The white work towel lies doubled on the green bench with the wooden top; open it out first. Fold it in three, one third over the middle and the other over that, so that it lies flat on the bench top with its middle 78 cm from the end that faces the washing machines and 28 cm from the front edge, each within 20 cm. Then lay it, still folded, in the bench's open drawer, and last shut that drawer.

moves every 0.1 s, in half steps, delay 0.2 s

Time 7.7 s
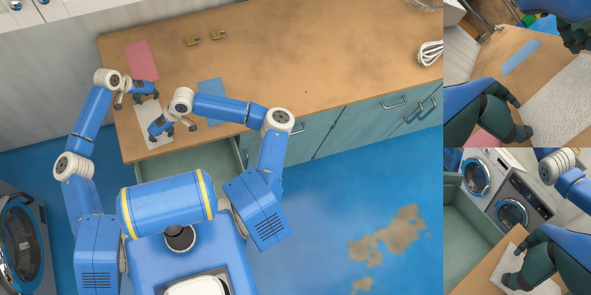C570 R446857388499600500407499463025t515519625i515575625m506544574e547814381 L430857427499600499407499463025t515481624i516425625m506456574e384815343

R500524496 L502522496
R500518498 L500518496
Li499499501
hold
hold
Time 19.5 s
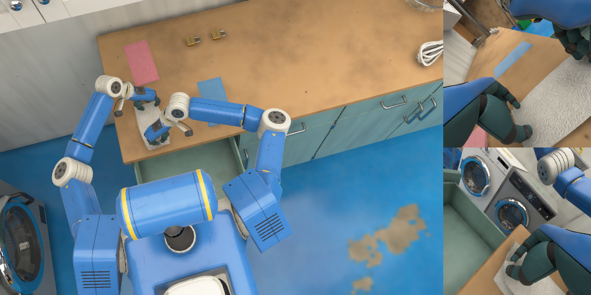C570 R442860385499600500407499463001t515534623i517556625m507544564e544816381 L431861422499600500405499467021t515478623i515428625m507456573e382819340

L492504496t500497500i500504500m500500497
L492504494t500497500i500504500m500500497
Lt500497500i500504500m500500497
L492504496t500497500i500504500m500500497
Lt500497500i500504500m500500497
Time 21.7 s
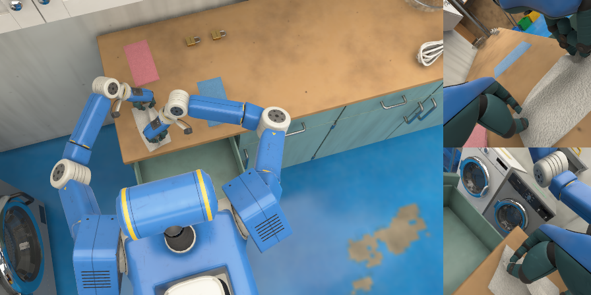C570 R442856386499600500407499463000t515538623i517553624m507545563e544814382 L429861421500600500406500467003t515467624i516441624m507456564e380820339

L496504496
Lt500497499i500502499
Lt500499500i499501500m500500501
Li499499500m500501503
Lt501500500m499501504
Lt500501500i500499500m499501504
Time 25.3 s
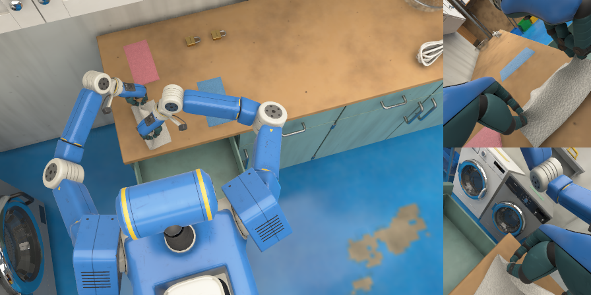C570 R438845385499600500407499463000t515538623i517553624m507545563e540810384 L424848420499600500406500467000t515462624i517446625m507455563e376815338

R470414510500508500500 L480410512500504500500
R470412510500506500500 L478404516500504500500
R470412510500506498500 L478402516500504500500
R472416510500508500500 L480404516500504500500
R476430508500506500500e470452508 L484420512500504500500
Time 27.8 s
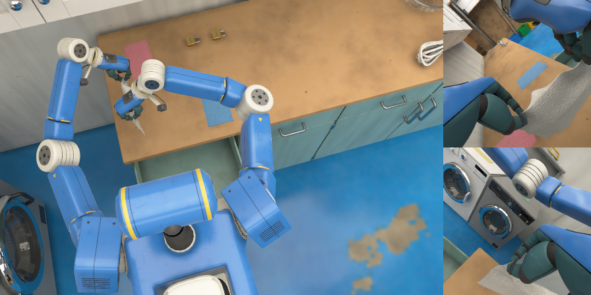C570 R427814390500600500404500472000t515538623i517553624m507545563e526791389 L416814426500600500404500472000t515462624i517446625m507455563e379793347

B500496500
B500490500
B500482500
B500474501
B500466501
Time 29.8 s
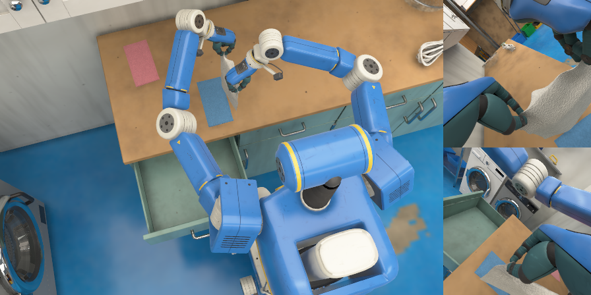C570 R517814417500600500404500471000t515538623i517553624m507545563e613791417 L506814453500600500404500471000t515462624i517446625m507455563e466793373

B500436501
B500440500
B500446500
B501451501
L496498496 B501458501
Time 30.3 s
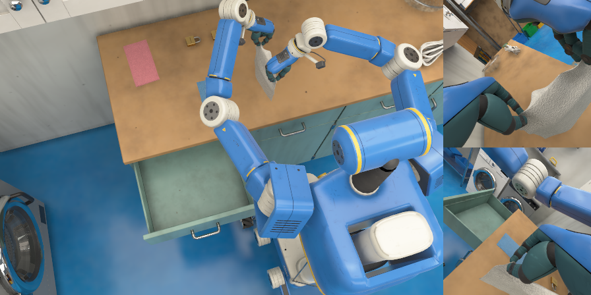C570 R550814427500600500404500471000t515538623i517553624m507545563e646791427 L539814463500600500404500471000t515462624i517446625m507455563e499793383

B500464500
B500471500
B500478500
B500486500
B500494500
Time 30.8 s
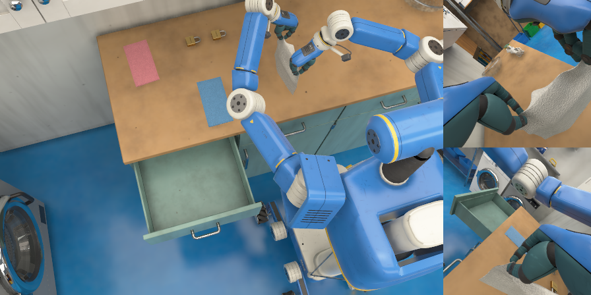C570 R568814433500600500405500470000t515538623i517553624m507545563e666791434 L557814469499600500404499471000t515462624i517446625m507455563e519793389

hold
hold
hold
hold
hold
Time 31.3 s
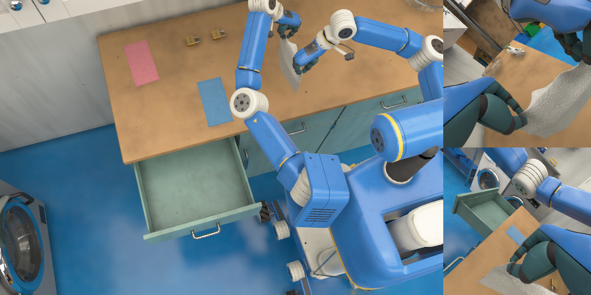C570 R569814433500600500405500470000t515538623i517553624m507545563e669791435 L558814470500600500404500471000t515462624i517446625m507455563e523793390

hold
hold
hold
hold
hold
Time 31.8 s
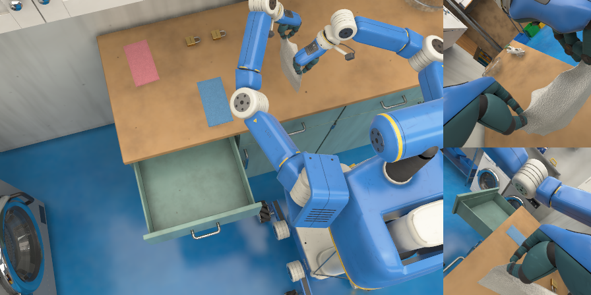C570 R570814434500600500405500470000t515538623i517553624m507545563e669791435 L559814470500600500404500471000t515462624i517446625m507455563e523793390

hold
R524502506 L524502504
R548506513 L548506513
R576512523 L576512521
R592514527 L592514527
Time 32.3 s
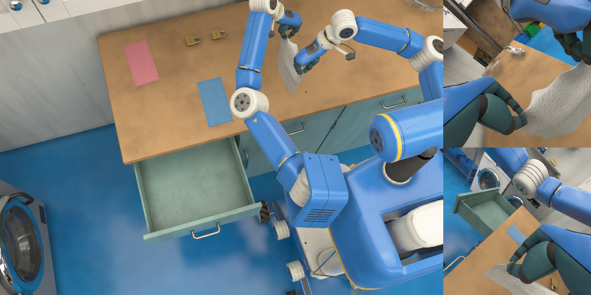C570 R572815434500600500405500470000t515538623i517553624m507545563e670791435 L561815470500600500404500471000t515462624i517446625m507455563e523793391

R600518529500502500500 L600518527500502500500
R594522527 L594520527
R566538517502502494500 L568536519504500494500
R532554508504500486500 L534554510506500486500
R488564496506500480500 L488566496506500482500
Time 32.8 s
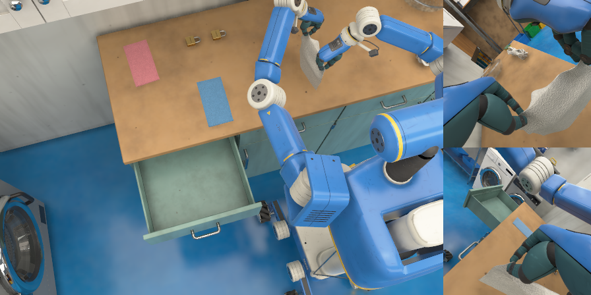C570 R593819441500600500404500471000t515538623i517553624m507545563e689796432 L582819477500600500404500471000t515462624i517446625m507455563e536793397

R456564487506500478500 L454564487506500480500
R438560479508500478500e428500515 L438560479508500478500
R436556477508500478500 L438556477508500478500
R440550479508500478500 L440552477508500478500
R442548481508500478500 L442548479506500478500
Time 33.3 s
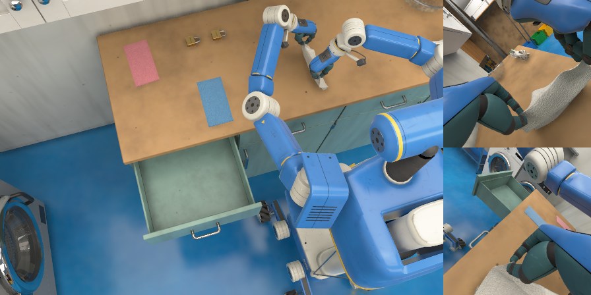C570 R588835440516599504406516472000t515538623i517553624m507545563e684798432 L577835476515599505405516472000t515462624i517446625m507455563e533806393

R440546481508500478500 L440546479506500476500
R440544479508500478500 L440544481506500478500
R442542479508500480500 L440542479506500478500e480526474
R444538481508500480500 L444538481506500480500
R448532483506500482500 L448534481506500480500
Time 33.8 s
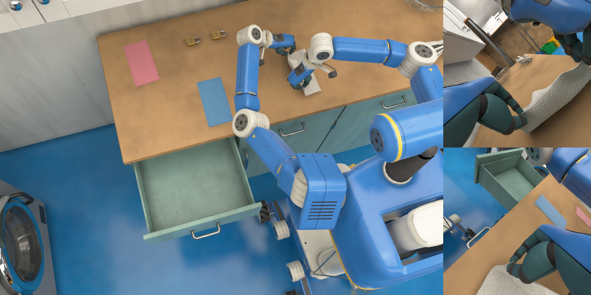C570 R575846435534594510410535473000t515538623i517553624m507545563e663798433 L564846472533594510410535473000t515462624i517446625m507455563e525818384

R450528483506500482500 L450530483506500482500
R454526483506500484500 L452526483506500484500
R454526483506500484500 L454524483506500484500
R456524485506500484500 L458522485506500484500
R462520487506500486500 L464520485504500486500
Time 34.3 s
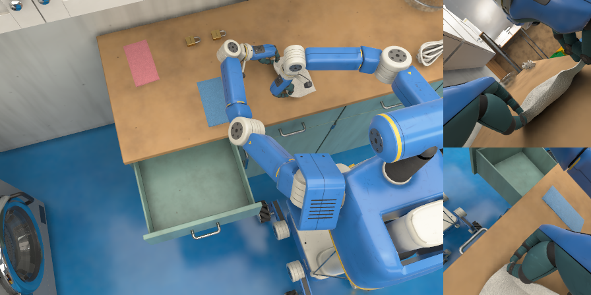C570 R562854432548586514417550475000t515538623i517553624m507545563e642798429 L551854468548587514417550475000t515462624i517446625m507455563e522823379

R476510490 L478512490502500490500
R492502494502500498500
hold
L506494498
hold
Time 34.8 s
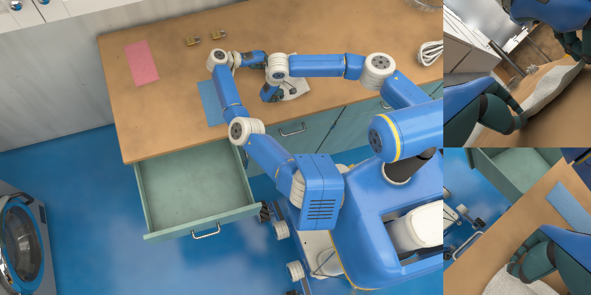C570 R556858430555582516422558477000t515538623i517553624m507545563e629798423 L545858466556582516422558476000t515462624i517446625m507455563e523822380

hold
hold
hold
R504498500
hold
hold
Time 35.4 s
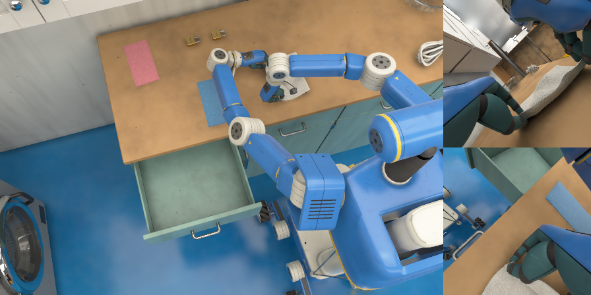C570 R556858430555582516421557477000t515538623i517553624m507545563e629798423 L545858466555582516422558476000t515462624i517446625m507455563e523822380

hold
R498496498 L498496496
R496496496t501501499i500499499m500500502 L494496496t501498499i500502499m500500502
R492496496t500494501i499508501m500499505 L492496494t501506500i499493500m500501504
R492496496t500489501i498513501m500497508 L494494494t501511501i499488501m500501509
R492496496i498513501m500499508 L494496494t500511501i499488501m500501505
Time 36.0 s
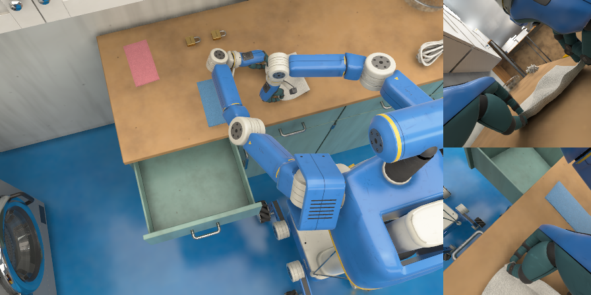C570 R555858430555582516421557477000t515538623i517553624m507545563e629798423 L544858466555582516422557476000t515462624i517446625m507455563e522822380

R494496494t500493501 L494494494
R494496496m499501503 L494496494m499500502
R492496496m499500502 L492494494
R490494494 L490494494m500500502
R486494492m500500501 L486492492m500500502
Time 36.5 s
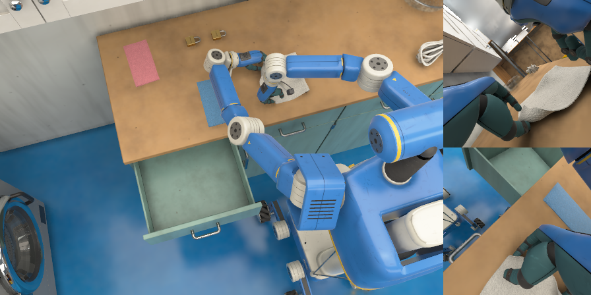C570 R553858429555582516421557477014t515526624i515567625m506544573e626797421 L542858465555582516422558476013t515473624i515433625m507456570e522821380

R480490490 L482490490m500500502
R474488490 L476486488m500500502
R472480488 L472480486
R474472488e462470479 L472472486
R478460490e468458482 L478460490
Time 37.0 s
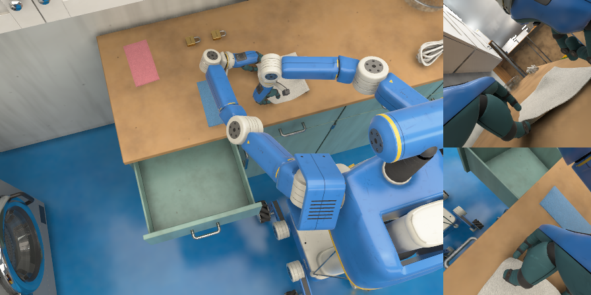C570 R548857428555582516421557477015t515526624i515568625m506544574e621796418 L537857464555582516422558476014t515474624i515432625m506457573e520819380

R484454494e472452486 L484452492
R492466494 L492464494
R498482496
L504494496
hold
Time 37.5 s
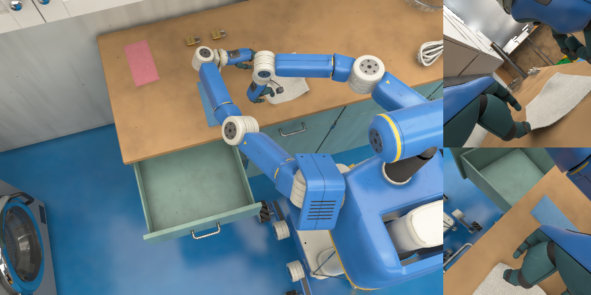C570 R543849426555582517422557477015t515526624i515568625m506544574e616788415 L532849463555582516422557476014t515474624i515432625m506457574e517816378

hold
hold
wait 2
R506496500 L506496498
hold
hold
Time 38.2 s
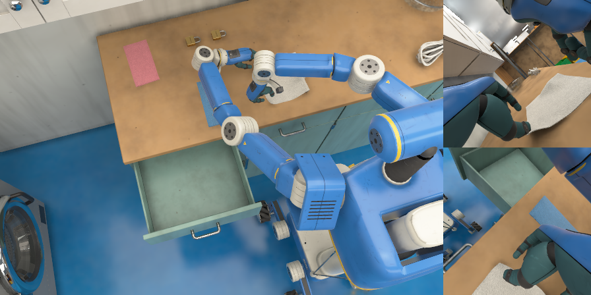C570 R543849426555582516421557477015t515526624i515568625m506544574e615788414 L532849462555582516422557476014t515474624i515432625m506457574e517817378

hold
R514498512500512506500t500494500i500506500 L506496496496490502500t500506500i500494500
R524498530502528512500 L506496496488476504500t500507500i500493500
R541498551504544520500i500505500 L508498494480458506500
R549496563506556526500 L512498496476448506500e461550421
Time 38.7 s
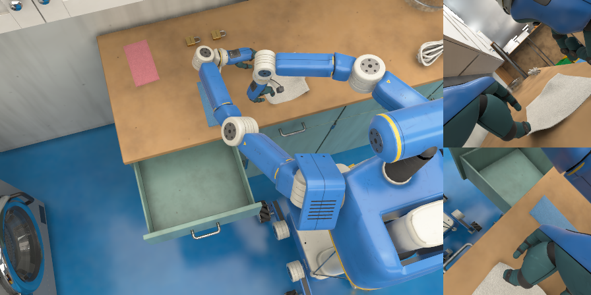C570 R543849427555582515420557478016t515525624i515569625m506544574e617788416 L532849463555582516422557475016t515475624i515431625m506457574e516818377

R557496571504564530500t500499500i500501500 L514498494472442506500
R557496573504564530500e601502549 L514496496472440506500
R557498573504564530500 L514496496472438508500
R559498573506566530500 L512496496472438508500
R559498571506566530500 L512496496472438506500
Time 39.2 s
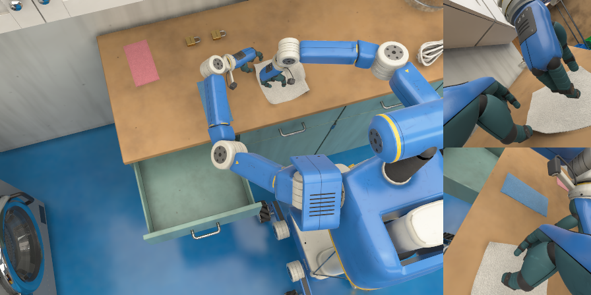C570 R553849441539592497410539519024t515520624i515574625m506544574e639789429 L533849462542589519438543435024t515480624i515426625m506456574e507828359

R559498571506566530500 L512496498470438506500
R559500569504566530500 L512496498470438506500
R557500569504566530500 L510496500470438508500
R555500567504564530500 L510500500470440506500
R553498563506560528500 L508498500474442506500
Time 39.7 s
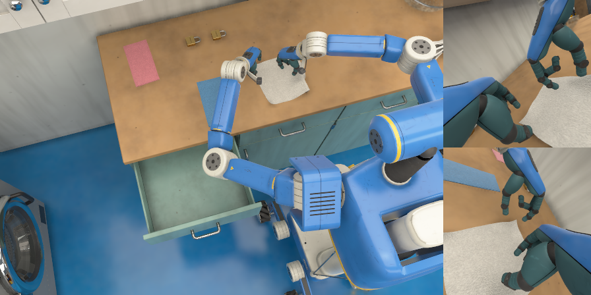C570 R566850458511599488427516566024t515520624i515574625m506544574e662792434 L535849461527595514477520405024t515480624i515426625m506456574e501825352

R545500551504550522500 L506498500478452506500
R533498538504538516500e524508498 L506498498484466506500
R518498520502522510500 L504496498492482502500
L502498498496492500500
hold
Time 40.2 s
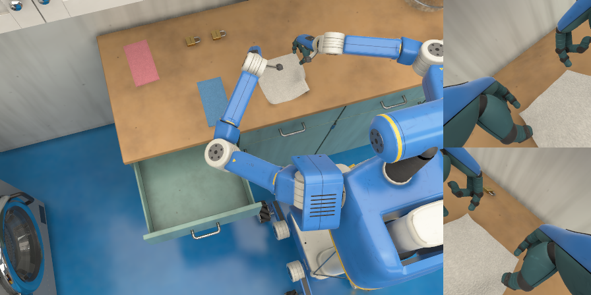C570 R576850472486599492461502592024t515520624i515574625m506544574e675796434 L536850461518598504518501402024t515480624i515426625m506456574e503822359

hold
hold
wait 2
R500496498
hold
hold
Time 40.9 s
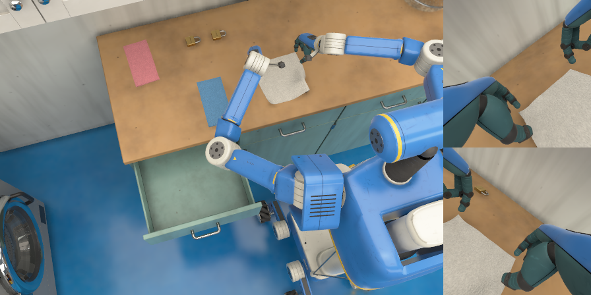C570 R577850473484598493465501594024t515520624i515574625m506544574e676796434 L536850461518598503522499402024t515480624i515426625m506456574e503822360

hold
R498514508500496500500 L504514500500498500500
R496528516498494498500 L508530502500494500500
R496538516498494498500 L506538504
R498532514500496500500 L500534506
R500530508 L494528504
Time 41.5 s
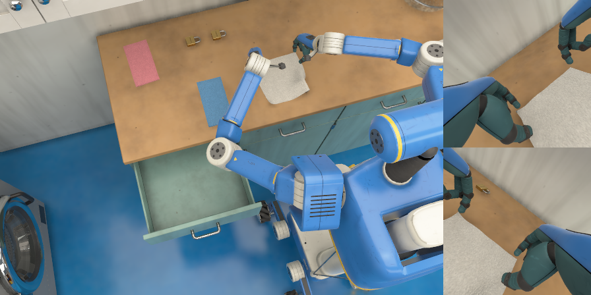C570 R576854475485599492463502593024t515520624i515574625m506544574e674797434 L537854462518598503524499403024t515480624i515426625m506456574e504823360

R502526504 L494524504500498500500
R500522498 L496520502
R502518498 L500518500
R502512498 L502510500
L502506498
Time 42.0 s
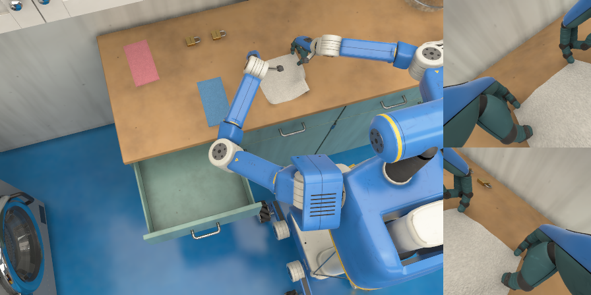C570 R575861477485598492461501592024t515520624i515574625m506544574e673801433 L536861463518598503525498403024t515480624i515426625m506456574e506826359

R502506500
Rt500499500
Li499500500
Rt500505500i500496500 L502506498t500495500i499504500
R504506496 L502506496i500504500
Ri500496500 L502506494i500505500
R504508494t500504500i500496500 L502508494t500496500i500505500
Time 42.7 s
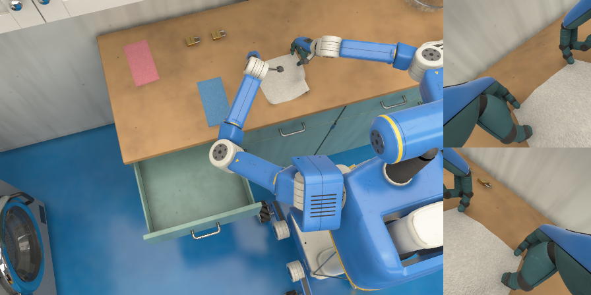C570 R575861477484598493461501592022t515521624i515573625m506544574e672802433 L536861463518598504525499403022t515479624i515427625m506457574e506826359

R504508494i500495500 L502508494t500498500i500502500
R504508494t500503499i500497499 L502508494t501493499i501507499m500500498
Rt501508498i501492498m500500497 L502508494t501488497i501512497m500500497
Rt501513497i502488497 Lt501488497i501513497m500500497
R502506498i501489498m500500497 Lt501490498i501509498m500500497
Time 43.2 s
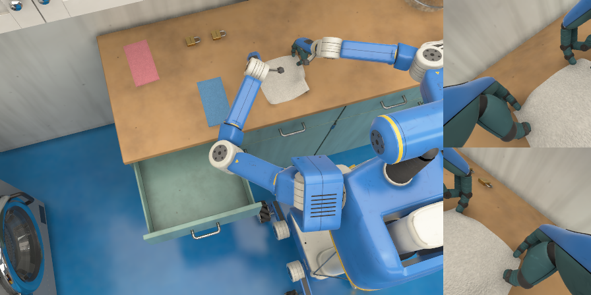C570 R576861476484598493461501592015t515526624i516569625m506544574e673802433 L537861462518598504525499403013t515473624i515433625m506457573e506827359

Rm500500497 Lt500495499i501503499m500500497
Rm500500497 Lt500499501i500500501m500500497
Rt499501500i499499500m500500497 Lt499502501i499497501m500500497
Rt499500501i499501501m500500497 Li499498501m500500497
Rt499501500i500499500m500500497 Lt499500500i500501500m500500497
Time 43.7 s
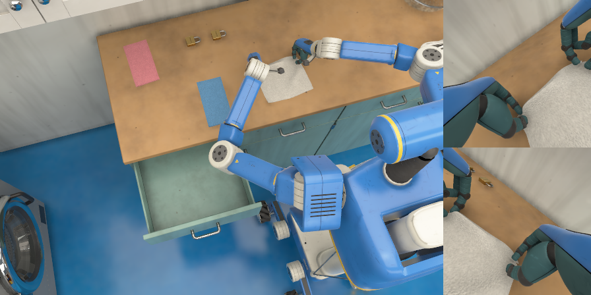C570 R576862475484598492461501592001t517536622i517559623m506544569e673802433 L537861461518598503525499403000t516463622i517443623m507456568e506827358

R504504498t499502500m500500497 L500502498
R504504498i500498500m500500497 L500502496m500499498
Rm500501498 Lt500499500
R504502498t499502500m500501498 L500502496m500499498
R504502496t499503500i500497500 L500500496i500501500
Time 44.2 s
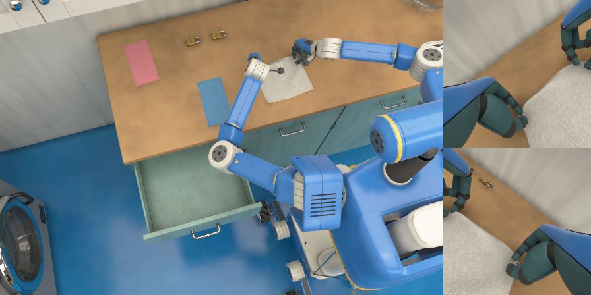C570 R576861475484598492461501592000t516536623i516559624m506544564e673802433 L537861461518598503525499403000t516463622i516443623m507456564e506827358

R504502496
R504500496t500503499 L500498496
R504500496t500504499i500496499 L502498496t499499500i500501500
R504498496 L502496494
R504496496 L502494494
R504494496 Li500502500
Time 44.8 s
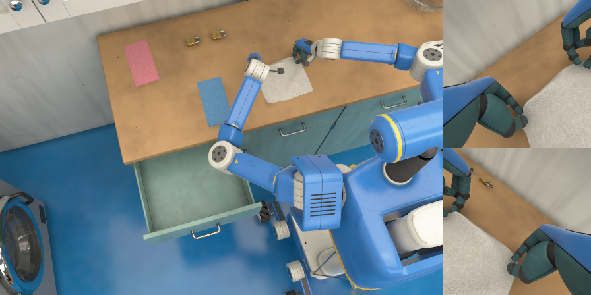C570 R576861475484598492461501592000t516539623i516557624m506545563e674802433 L537861461518598503525499403000t516462622i516443623m507455563e505827358

Ri500497499 L502494498
hold
Lt500498500
Li500502499
hold
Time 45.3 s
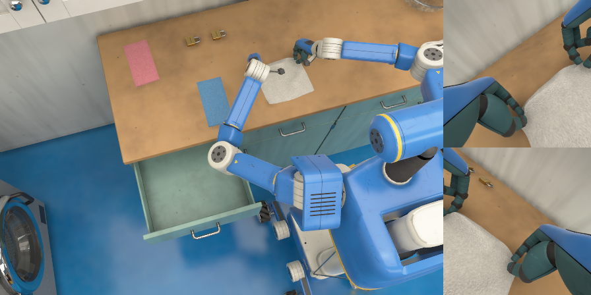C570 R576861474485598492462501592000t516540623i516556624m506545563e674802433 L537861460518598503525498403000t515461622i516445624m507455562e505827357

hold
Li500502500
R502496496504500502500 L502494496504500502500
R504492492510500504500 L502490494510500504500
R506486488518500508500e522500498 L504486488518500506500t500497500i500503499
R508480484524500510500 L506482482526500508500
R508480480530500512500 L508482478532500508500
R508484480532500514500 L508484480534500510500
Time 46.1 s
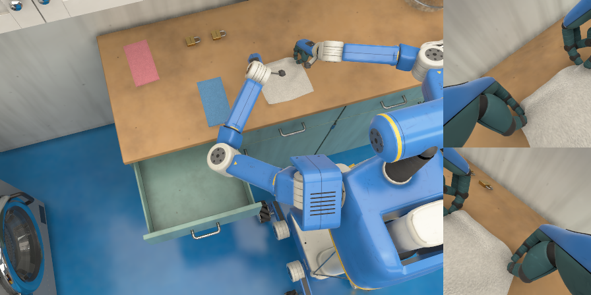C570 R576860474482598498462495592000t516540623i516556624m506545563e676802433 L537860460516598509525505403000t515461623i516445624m507455562e504828355

R508488482534500516500 L508488482536500510500i501504499
R508492484534500516500 L506490484536500510500t501497499
R508496482534500516500 L506496482536500510500
R508498482534500514500e518542482 L508498482536500510500t500496499
R508500482534500514500e516542482 L508502480536500510500
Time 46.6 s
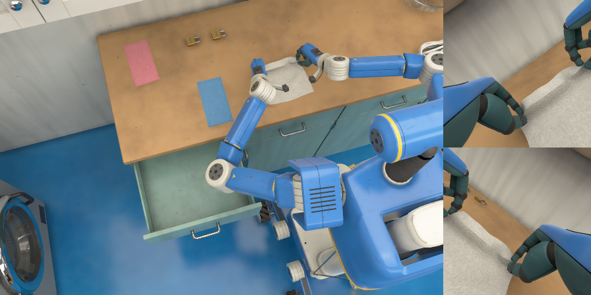C570 R578857471472593523464467587000t516540623i516556624m506545563e684808430 L538857457508593536524533409000t516460623i517445624m507455562e503834342

R508504482532500514500e512544480 L508504480534500508500
R506506482528500512500e510542480 L508506482528500508500
R506504484522500510500e506534482 L506504486522500506500i500505499
R504502490514500506500 L504502490514500504500
R502500494508500504500 L502502494508500502500
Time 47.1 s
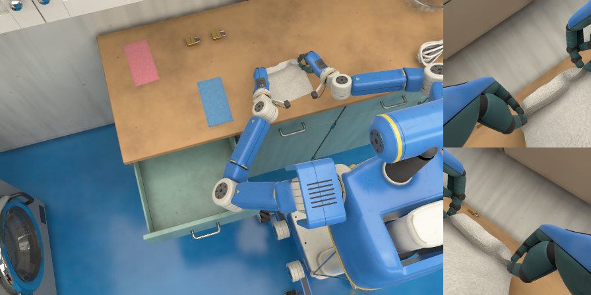C570 R579857467462580546469442575000t516540622i516556624m506545563e688818425 L539857453503580560521558421000t516460623i517444624m507455562e509846329

Lt501495498i501505498
hold
Li501505498
Lt500495499
hold
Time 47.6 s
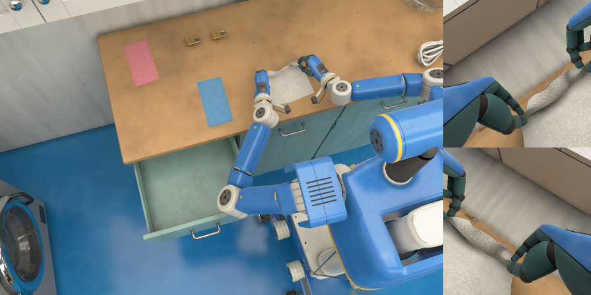C570 R579857466460576551470436571000t516540622i516556624m506545563e688821424 L539857453501576565520564425000t516460623i516445625m507455562e513849326

hold
R502496498t500497500i500502500m500500502 L502496498t500501500i500500499m500500502
R502496496t499489501i499509501m500499507 L502496496t500510501i499491501m500501507
R504496494t500483502i499514502 L502496494t500517501i499485501m500501510
Rt500486502i499512502m500499509 L502496494i499486501
R504496496 L502496494m499500505
R502496496i500503500m500500503
R502496494m500501501 L502496496
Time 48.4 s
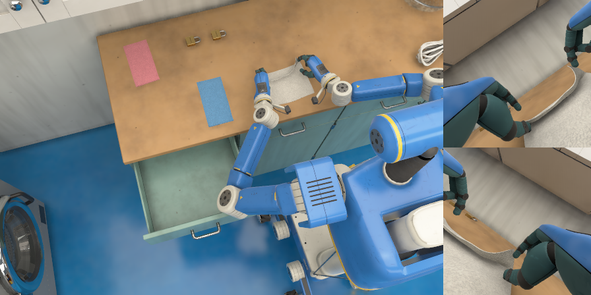C570 R579857466460576551470436571017t515524624i515570626m506543572e689821424 L540857452501576565520564425017t515475625i515431625m507456572e513849325

R502496494 L504494494
R502496494 L504494492
R504496492498500500500 L504494490498500500500
R508492482494500498500 L506492484494500498500
R510488474490500496500 L510490476488500498500
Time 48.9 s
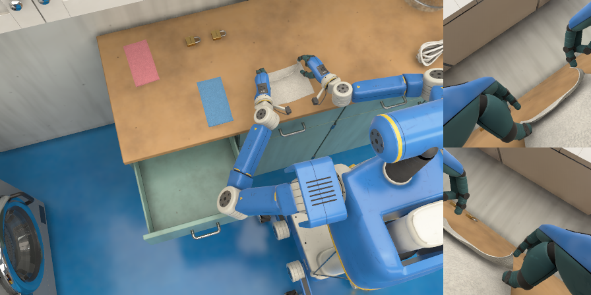C570 R579857465460576551470436571020t515522625i515572626m506544574e689821423 L540857451501576565519564425019t515477625i515429625m506456574e513849325

R510482474484500492500 L510482474484500496500
R508476480480500490500e502466516 L508476478480500494500
R506468486474500488500e496452522 L506468486474500492500
R504464492472500488500e494444524 L504464492468500492500
R502466494474500488500e492452520 L504466496470500492500
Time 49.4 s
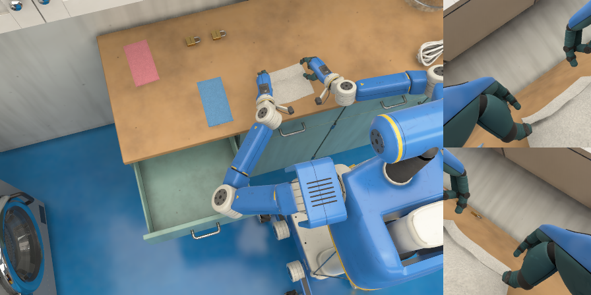C570 R581854460464583542467447578020t515522625i515572626m506544574e690818425 L542854446504583556521554419019t515477625i515429625m506456574e508845325

R502472496478500492500e494464514 L504472494478500494500
R502482496 L504484496488500496500
R502490496494500498500 L500490496
L500496498
hold
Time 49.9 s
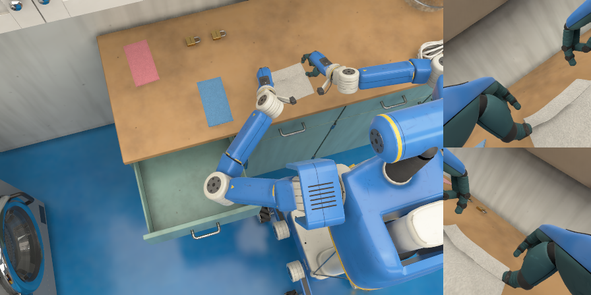C570 R582849458470591527464463586020t515522625i515572626m506544574e689808429 L542849444508591540524537410019t515477625i515429625m506456574e502836334

hold
R506500488490500496500t500497500i500503500 L508500488488500498500t500504500i500497500
R510502474478500490500 L514502474476500494500
R515506458464500485500 L519506460462500491500t500503500
R517508450458498481500 L521508452454500489500e488470532
R517506454460498483500 L519506456456500489500e490472532
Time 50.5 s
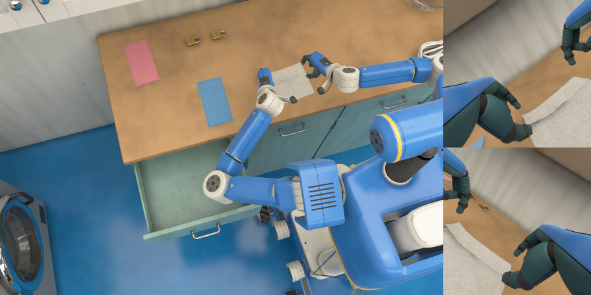C570 R582849456473594521463470588023t515521625i515574626m506544574e689807429 L543849442509594533524530408023t515480625i516427625m506456574e501834335

R514504464468498486500 L514504466466500490500
R508502478482500492500 L510502480482500494500
hold
R500498496498500500500 L502498498498500500500
hold
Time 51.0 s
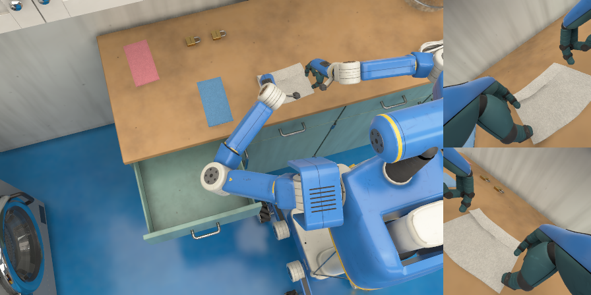C570 R586851446484599494461500592024t515520625i515575626m506544574e688803431 L547851432517598505526500403024t515481625i516426625m506456574e499830340

R502498500
hold
hold
R502512502 L502512500
R504526504 L502526502500498500500
